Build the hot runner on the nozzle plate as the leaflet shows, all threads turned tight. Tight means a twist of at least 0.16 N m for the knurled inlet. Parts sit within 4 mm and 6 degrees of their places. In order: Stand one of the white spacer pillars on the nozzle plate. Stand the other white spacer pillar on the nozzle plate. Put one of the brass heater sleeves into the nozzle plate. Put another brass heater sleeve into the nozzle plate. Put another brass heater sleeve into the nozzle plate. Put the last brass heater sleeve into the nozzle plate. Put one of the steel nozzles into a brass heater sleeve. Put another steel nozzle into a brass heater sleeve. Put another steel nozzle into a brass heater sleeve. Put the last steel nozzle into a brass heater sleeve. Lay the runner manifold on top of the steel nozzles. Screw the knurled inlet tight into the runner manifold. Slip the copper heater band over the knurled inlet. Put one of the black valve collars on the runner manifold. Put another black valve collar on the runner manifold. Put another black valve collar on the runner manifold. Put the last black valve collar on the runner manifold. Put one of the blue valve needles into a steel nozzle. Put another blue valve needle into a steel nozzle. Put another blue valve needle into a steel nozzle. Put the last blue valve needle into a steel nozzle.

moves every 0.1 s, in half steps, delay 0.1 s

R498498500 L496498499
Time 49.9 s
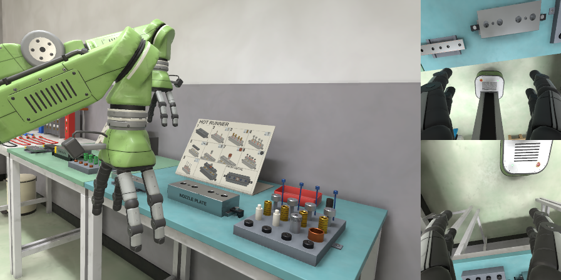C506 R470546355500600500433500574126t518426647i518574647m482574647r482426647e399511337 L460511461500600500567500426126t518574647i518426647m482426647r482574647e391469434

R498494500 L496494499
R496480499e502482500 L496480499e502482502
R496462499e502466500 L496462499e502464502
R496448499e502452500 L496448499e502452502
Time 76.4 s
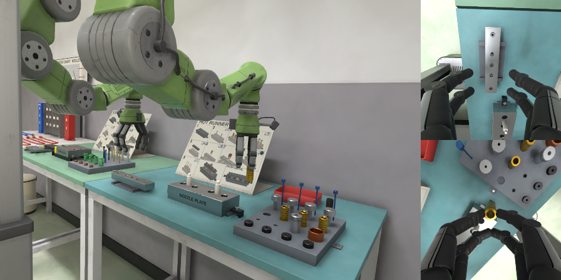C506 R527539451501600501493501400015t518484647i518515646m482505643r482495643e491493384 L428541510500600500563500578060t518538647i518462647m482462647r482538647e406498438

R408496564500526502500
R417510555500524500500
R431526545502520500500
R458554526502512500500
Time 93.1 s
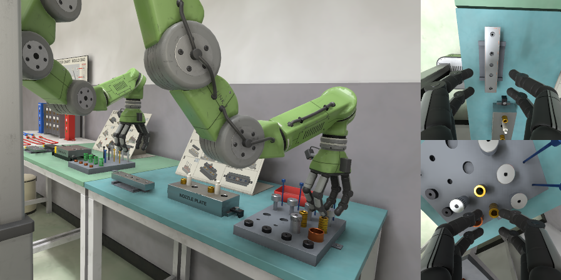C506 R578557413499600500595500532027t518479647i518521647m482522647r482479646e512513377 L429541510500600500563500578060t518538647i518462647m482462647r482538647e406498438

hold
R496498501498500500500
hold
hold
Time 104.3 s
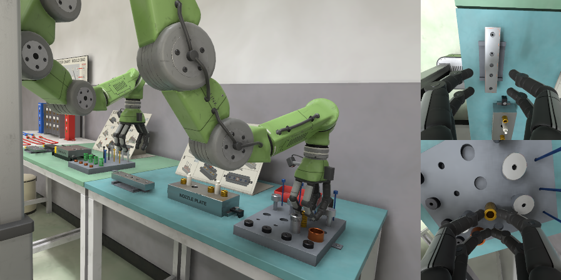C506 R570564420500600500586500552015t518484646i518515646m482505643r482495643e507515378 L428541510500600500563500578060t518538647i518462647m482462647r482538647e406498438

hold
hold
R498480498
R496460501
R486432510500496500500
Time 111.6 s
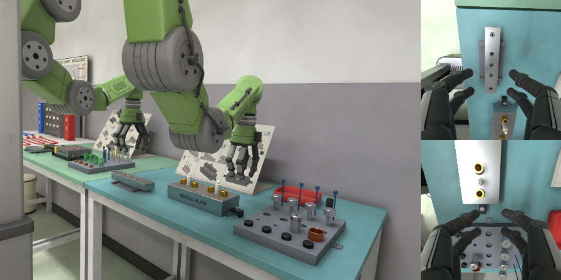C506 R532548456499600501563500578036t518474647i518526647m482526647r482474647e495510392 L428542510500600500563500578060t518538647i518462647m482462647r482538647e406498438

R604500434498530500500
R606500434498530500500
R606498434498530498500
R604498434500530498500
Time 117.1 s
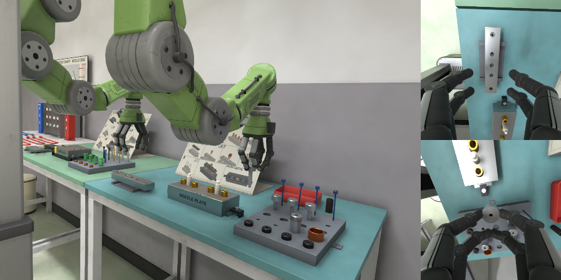C506 R534541448501600499572500570021t518482646i518519646m482505642r482495642e496506388 L428542510500600500563500578060t518538647i518462647m482462647r482538647e406498438

R435518529502484500500
R459510518502490500500
R481504507
R494500499
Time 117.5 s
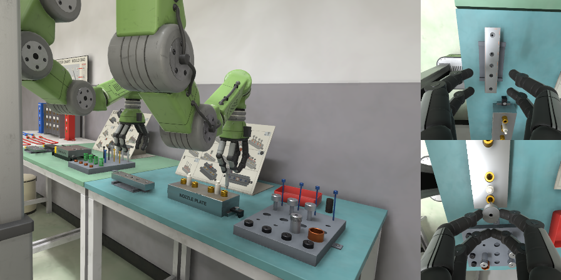C506 R520545456501600500563500578021t518482646i518519646m482505642r482495642e491509389 L428542510500600500563500578060t518538647i518462647m482462647r482538647e406498438

hold
hold
R500498498e499460494
hold
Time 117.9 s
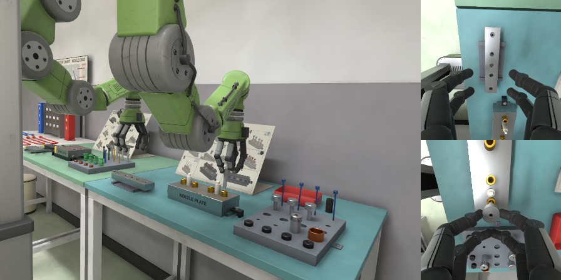C506 R519545456500600500563500578021t518482646i518519646m482505642r482495642e491510389 L428542510500600500563500578060t518538647i518462647m482462647r482538647e406498438

R500500500
R500504500498500500500
R500508500
R498510498498500500500
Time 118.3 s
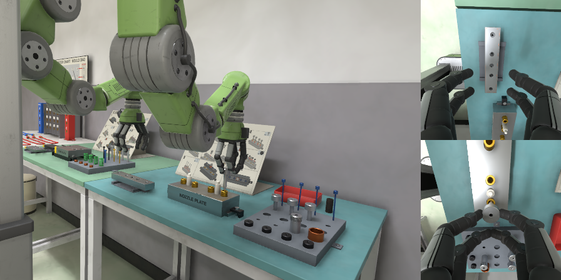C506 R520546456500600499563500578021t518482646i518519646m482505642r482495642e491510390 L428542510500600500563500578060t518538647i518462647m482462647r482538647e406498438

R498510498e500498500
R498510498e498496500
R499510496e498500498
R499510496e500500498 Le502502502
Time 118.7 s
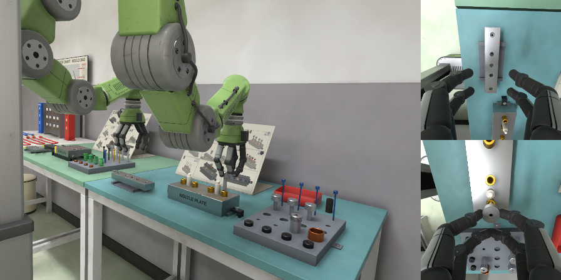C506 R519549456500600498563501578021t518482646i518519646m482505642r482495642e490510390 L428542510500600500563500578060t518538647i518462647m482462647r482538647e406497438

R500510498e500502500
R500510498e500504502
R500510498e500504500
R501508496
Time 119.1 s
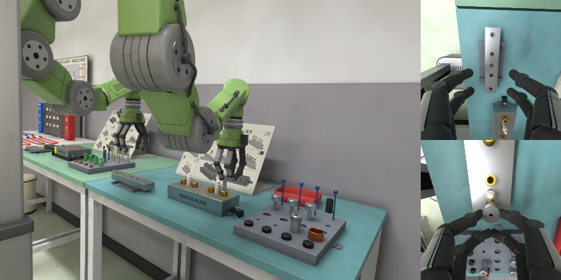C506 R519551456500600498563501578021t518482646i518519646m482505642r482495642e490510389 L428542510500600500563500578060t518538647i518462647m482462647r482538647e406498438

R499510496
R498510498
R500508498
R500510498
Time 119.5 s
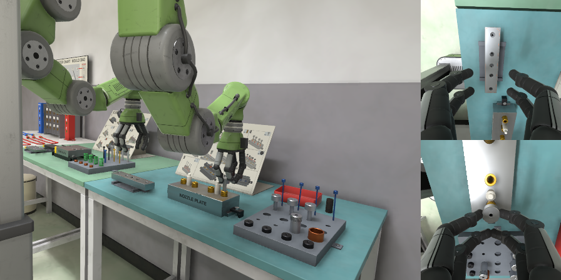C506 R519554456500600498563501578021t518482646i518519646m482505642r482495642e490511388 L428542510500600500563500578060t518538647i518462647m482462647r482538647e406498438

R500510498
R500510498
R500508498
R498508498
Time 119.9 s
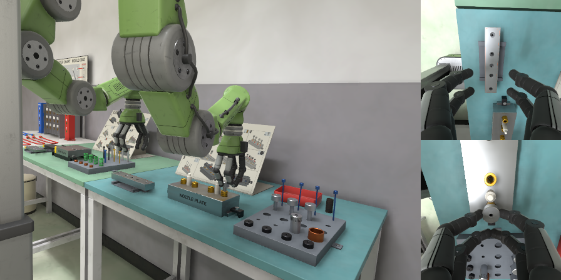C506 R520556456500600498563501578021t518482646i518519646m482505642r482495642e490512388 L428542510500600500563500578060t518538647i518462647m482462647r482538647e406498438

R498510498
R500510498
R500508498
R501508496
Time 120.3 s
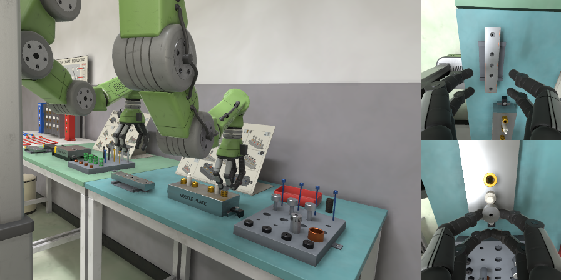C506 R519559456500600499563501578021t518482646i518519646m482505642r482495642e490513388 L428542510500600500563500578060t518538647i518462647m482462647r482538647e406498438

R499506496
R498502498
hold
hold
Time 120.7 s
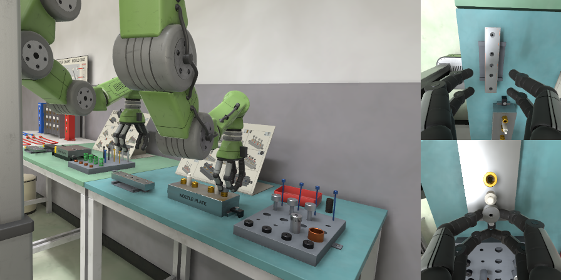C506 R519560456500600499563501578021t518482646i518519646m482505642r482495642e490513387 L428542510500600500563500578060t518538647i518462647m482462647r482538647e406498438

Rt500512496i500483494m500491496r500509496
Rt500499500i500499500m500499500r500501500
Ri500501500m500501500r500499500
Rt500499500i500501500m500501500r500499500
Rt500499500i500501500m500502500r500498500
Rt500498500i500502500m500502500r500498500
Rt500493500i500506500m500513502r500488502
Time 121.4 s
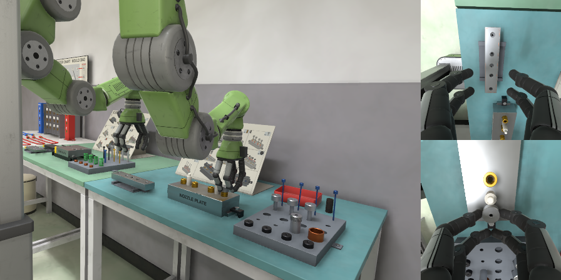C506 R519560456500600499563501578027t518479646i518522647m482508643r482492643e490513387 L428542510500600500563500578060t518538647i518462647m482462647r482538647e406498438

R500492498t500494500m500515503r500486503
R500484498t500498500i500503500m500513503r500487503
R498476498i500499500m500508502r500492502
R501468496t500501500i500499500r500495501
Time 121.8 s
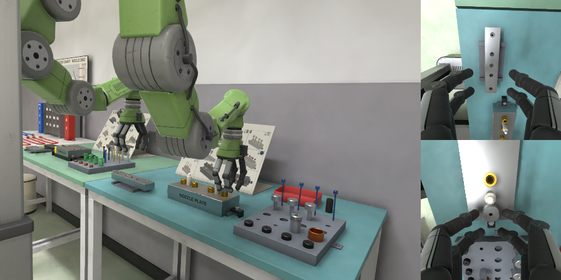C506 R519559456500600499563501578038t518473646i518527647m482521645r482479645e490513388 L428542510500600500563500578060t518538647i518462647m482462647r482538647e406498438

R509470493500502500500m500503501
R524484487500506500500
R548494476500512500500m500501500
R578498465500518500500
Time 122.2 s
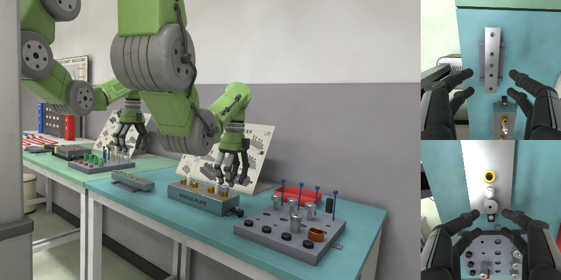C506 R522554455501600499564501577036t518474646i518526647m482525647r482475646e491512388 L428542510500600500563500578060t518538647i518462647m482462647r482538647e406498438

R598498453500524500500
R606498450500526500500
R608500449500526500500
R608500449500526498500
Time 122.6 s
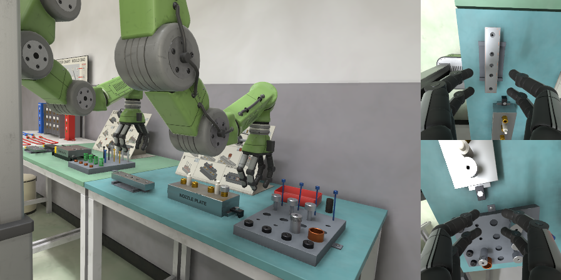C506 R541553447500600499576501565036t518474646i518526647m482526647r482475646e498511387 L428542510500600500563500578060t518538647i518462647m482462647r482538647e406498438

R606498448502526498500
R606498448500526498500
R595498455500524498500
R582498461500520498500
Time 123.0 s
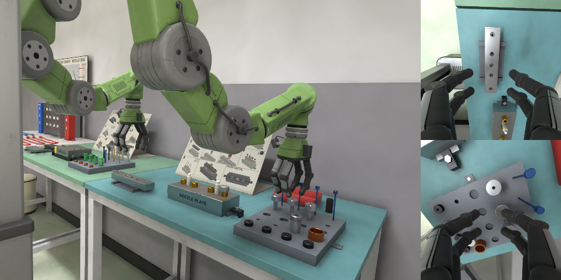C506 R564554436499600500587501549036t518474646i518526647m482526647r482475646e509508386 L428541510500600500563500578060t518538647i518462647m482462647r482538647e406498438

R554504473500514498500
R526510486500508498500
R507510495
R500502498
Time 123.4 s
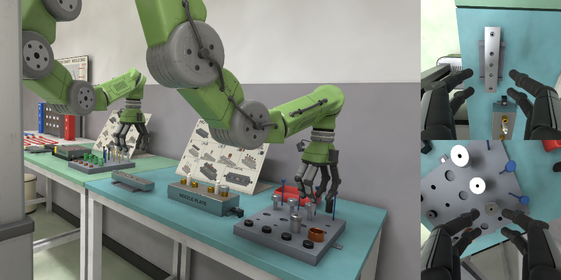C506 R577555430499600500592501539036t518474646i518526647m482526647r482475646e516506386 L429541510500600500563500578060t518538647i518462647m482462647r482538647e406498438

hold
hold
hold
R498506498
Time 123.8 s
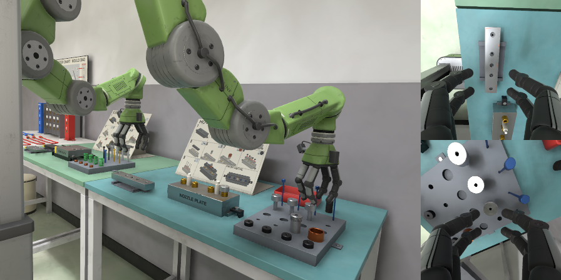C506 R577555430500600500592500539036t518474646i518526647m482526647r482475646e516506385 L428541510500600500563500578060t518538647i518462647m482462647r482538647e406498438

R498512498
R498522498
R498526500t500503500i500497500m500497500r500502500
R498524500t500508500i500491500m500492500r500508500
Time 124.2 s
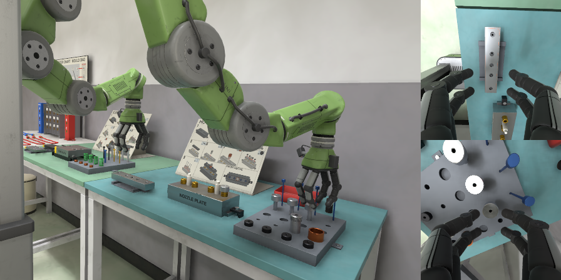C506 R577559430500600500592500539036t518474646i518526647m482526647r482475646e515507385 L428541510500600500563500578060t518538647i518462647m482462647r482538647e406498438

R498516500t500512500i500488500m500488500r500511500
R498508498t500505500i500495500m500495500r500505500
Rt500505497i500490496m500493497r500507497
Rt500513494i500478490m500483492r500517492
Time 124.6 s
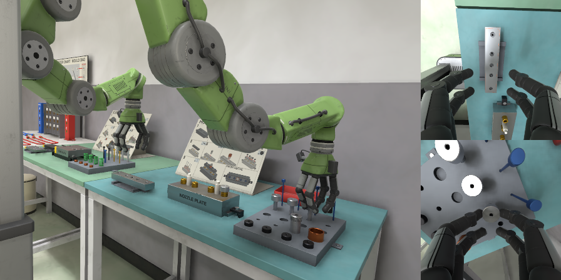C506 R577562430500600500592500539024t518481647i518521648m482516646r482483646e515507385 L428541510500600500563500578060t518538647i518462647m482462647r482538647e406498438

Rt500522489i500468483m500474485r500526486
Ri500470485m500480489r500520489
Rt500524490i500468485m500483492r500517492
Rr500516492
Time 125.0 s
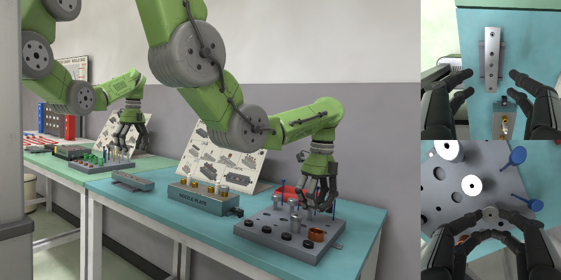C506 R577562430500600500592500539021t518481646i518519646m482505641r482495641e515508385 L428542510500600500563500578060t518538647i518462647m482462647r482538647e406498438

hold
hold
R498482498
R498462498
R500432500
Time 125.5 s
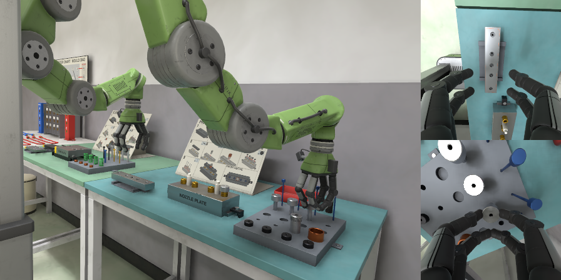C506 R577560430500600500592500539021t518482646i518519646m482505642r482495641e515508385 L428542510500600500563500578060t518538647i518462647m482462647r482538647e406498438

R498410502
R485404508500496500500
R465414517500490500500
R439440534500482500500
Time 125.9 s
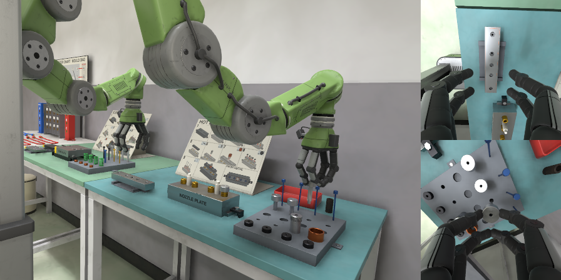C506 R575543431501600500591499541021t518482646i518519646m482505642r482495641e516504386 L428541510500600500563500578060t518538647i518462647m482462647r482538647e406498438

R415466546500476502500
R401486555498472502500
R399494558500470502500
R399498558500470502500
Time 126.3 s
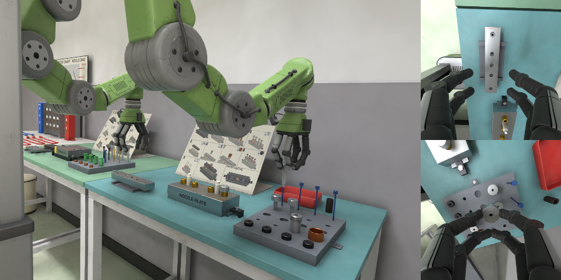C506 R557537442501600500582500557021t518482646i518519646m482505642r482495641e509501389 L428541510500600500563500578060t518538647i518462647m482462647r482538647e406498438

R399498556500470500500
R399498554500470500500
R399498554502470502500
R399498554502470502500
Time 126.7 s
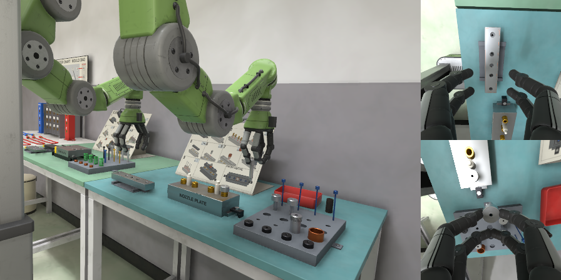C506 R536536454501600500567500574021t518482646i518519646m482505642r482495641e499502392 L428542510500600500563500578060t518538647i518462647m482462647r482538647e406498438

R399498556500470502500
R399498556500470502500
R399502554502472502500
R404514553502472500500
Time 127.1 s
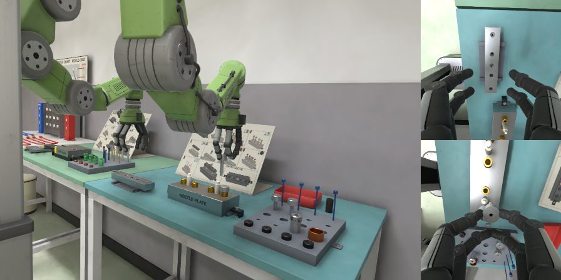C506 R514537466500600499549501587021t518482646i518519646m482505642r482495641e492501398 L428542510500600500563500578060t518538647i518462647m482462647r482538647e406498438

R410528550502474500500
R430536539502480502500
R456534522502486502500
R481522507
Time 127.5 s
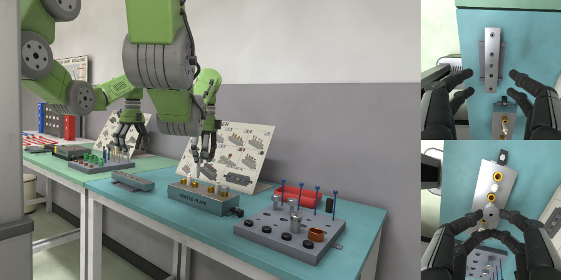C506 R497543476500600499534501594021t518482646i518519646m482505642r482495641e485504404 L428542510500600500563500578060t518538647i518462647m482462647r482538647e406498438

R496506499502498500500
hold
hold
hold
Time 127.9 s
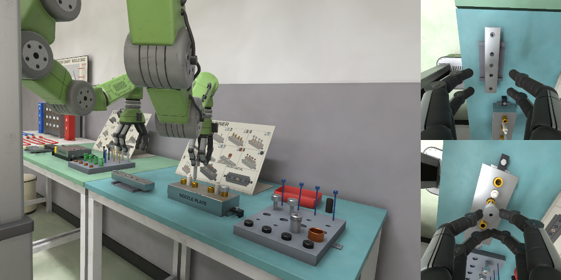C506 R496545477500600500532500595021t518482646i518519646m482505642r482495641e484505404 L428542510500600500563500578060t518538647i518462647m482462647r482538647e406498438

hold
hold
R503498496
hold
hold
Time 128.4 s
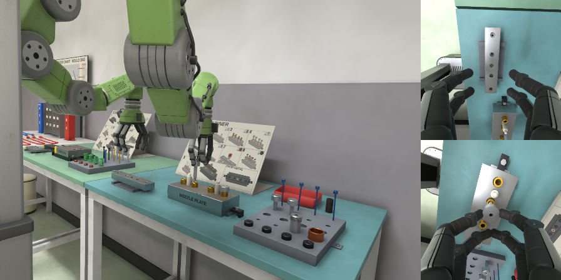C506 R496545477500600500532500595021t518482646i518519646m482505642r482495641e484505404 L428542510500600500563500578060t518538647i518462647m482462647r482538647e406498438

hold
R501500496
R501504496
R501508496502500498500
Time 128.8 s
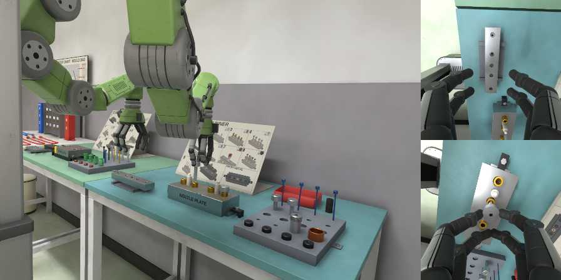C506 R496546477500600500532500595021t518482646i518519646m482505642r482495641e484505404 L428542510500600500563500578060t518538647i518462647m482462647r482538647e406498438

R499508496
R499510496
R501510496
R500510498
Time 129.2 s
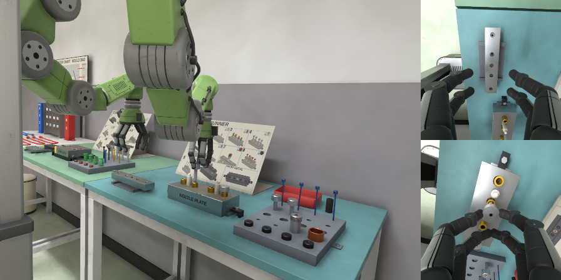C506 R496548477501600501532499595021t518482646i518519646m482505642r482495641e484507403 L428542510500600500563500578060t518538647i518462647m482462647r482538647e406498438

R500510498
R500510498
R500508498
R501508496
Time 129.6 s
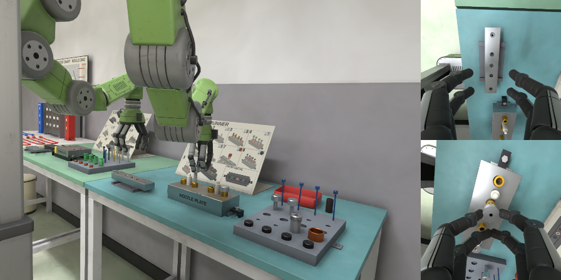C506 R496551477501600501532499595021t518482646i518519646m482505642r482495641e484508403 L428542510500600500563500578060t518538647i518462647m482462647r482538647e406498438

R501508496
R501510496
R500510498
R500508498
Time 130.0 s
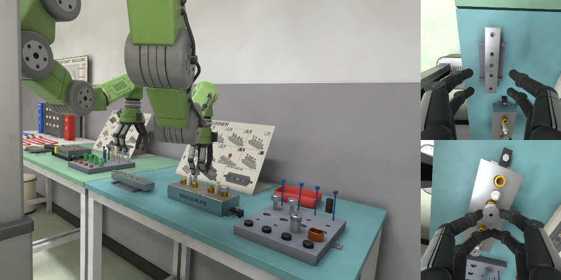C506 R496553477501600501532499595021t518482646i518519646m482505642r482495641e484508402 L428542510500600500563500578060t518538647i518462647m482462647r482538647e406498438

R498508498
R501510496
R501510496
R501510496
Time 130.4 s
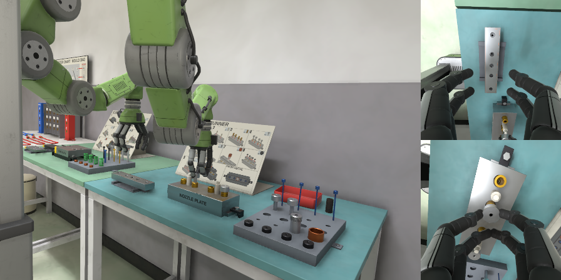C506 R496556477501600501532499595021t518482646i518519646m482505642r482495641e484509402 L428542510500600500563500578060t518538647i518462647m482462647r482538647e406498438

R500510498
R500510498
R500508498
R499508496
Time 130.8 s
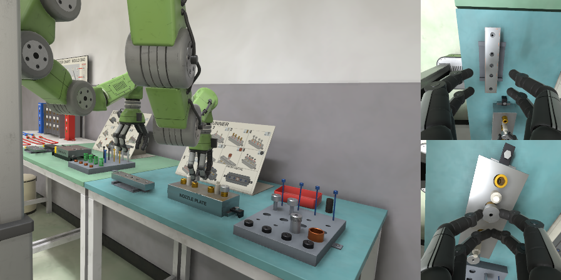C506 R496558477501600501532499595021t518482646i518519646m482505642r482495641e484509402 L428542510500600500563500578060t518538647i518462647m482462647r482538647e406498438

R499508496
R501508496
hold
hold
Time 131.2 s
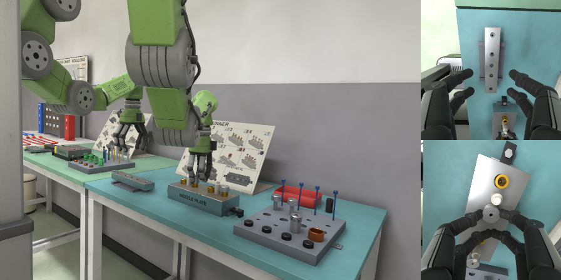C506 R496560477501600501532499595021t518482646i518519646m482505642r482495641e484510401 L428542510500600500563500578060t518538647i518462647m482462647r482538647e406498438

Rt500517493i500474489m500487493r500513494
R501498496t500506498i500491497m500495498r500504498
Rt500499500i500501500m500501500r500499500
R500498498t500499500i500501500m500501500
Rt500498500i500501500m500502500r500499500
Rt500498500i500502500m500502500r500498500
Rt500495500i500505500m500508501r500492501
R501492496t500494500i500506500m500514503r500487503
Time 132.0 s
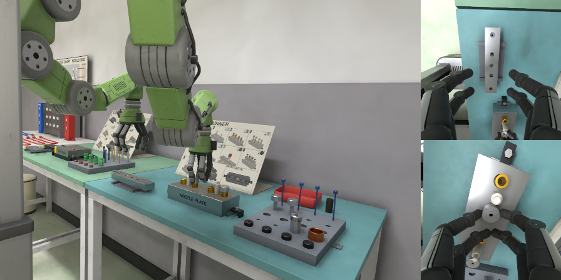C506 R496560477501600501532499595027t518479647i518522647m482508642r482492642e484510401 L428542510500600500563500578060t518538647i518462647m482462647r482538647e406498438

R501484496t500497500i500503500m500514503r500487503
R500470498m500511503r500490503
R500458498i500499500r500494502
R509458493500504500500r500496501
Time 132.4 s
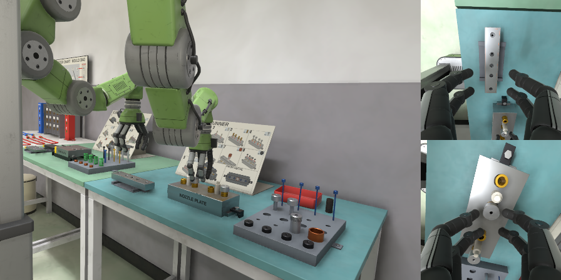C506 R496557477501600501532499595037t518474647i518527647m482522646r482478645e484509401 L428542510500600500563500578060t518538647i518462647m482462647r482538647e406498438

R524470485500508500500
R551484471500518500500m500501500
R575494454498528502500m500501500
R593496444500534502500
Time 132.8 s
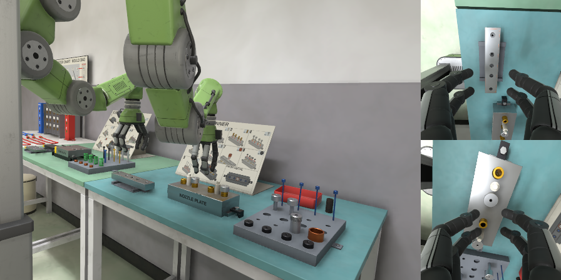C506 R501550474501600501539499592036t518474647i518526647m482525646r482475646e486509401 L428542510500600500563500578060t518538647i518462647m482462647r482538647e406498438

R601498442500536500500
R603500442500538500500
R603500442498538500500
R601500442498538500500
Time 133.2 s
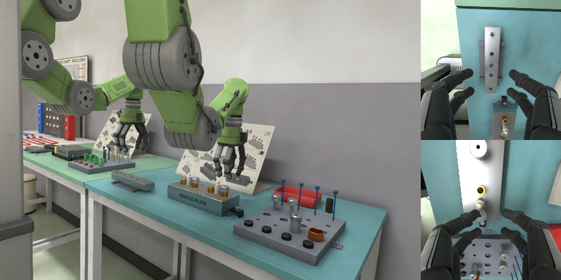C506 R522550463500600501561499579036t518474647i518526647m482526647r482474646e493510394 L428541510500600500563500578060t518538647i518462647m482462647r482538647e406498438

R601498442498538498500
R601498442500538498500
R601500442500538500500
R599508443500536500500
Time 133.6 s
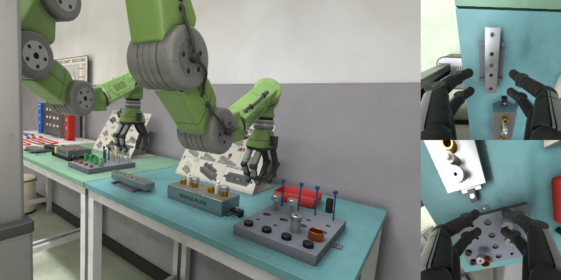C506 R544550451500600500581500559036t518474647i518526647m482526647r482474646e501510390 L428542510500600500563500578060t518538647i518462647m482462647r482538647e406498438

R595518445498534498500
R575522458498528498500
R548522473500518498500
R522514485500510498500
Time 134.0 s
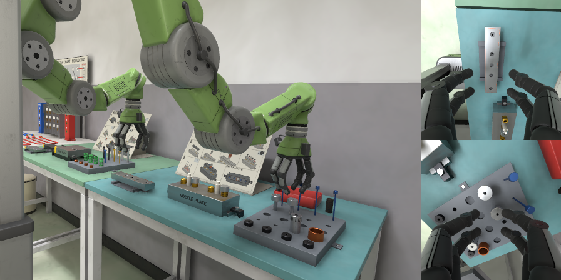C506 R564553440499600500593501537036t518474647i518526647m482526647r482474646e509509388 L428541510500600500563500578060t518538647i518462647m482462647r482538647e406498438

hold
R498498498
hold
hold
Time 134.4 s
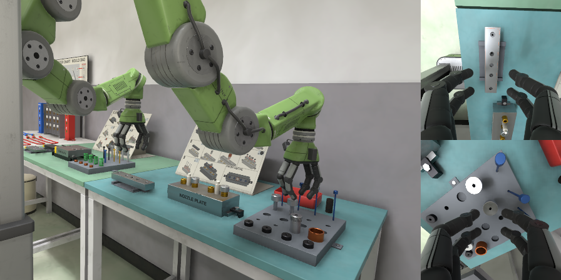C506 R567556438500600500595500532036t518474647i518526647m482526647r482474646e511509388 L428541510500600500563500578060t518538647i518462647m482462647r482538647e406498438

hold
hold
R498498500
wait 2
R498504500
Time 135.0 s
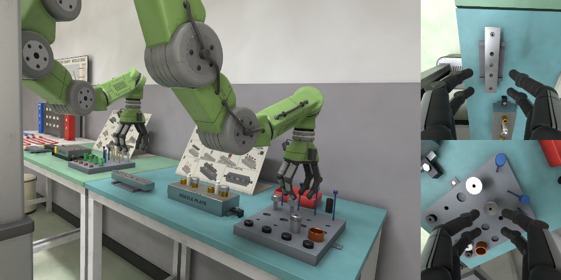C506 R567556438500600500595500533036t518474647i518526647m482526647r482474646e510509388 L428541510500600500563500578060t518538647i518462647m482462647r482538647e406498438

R498512500
R498522500
R498528498t500503500i500497500m500497500r500502500
R498524498t500508500i500491500m500492500r500508500
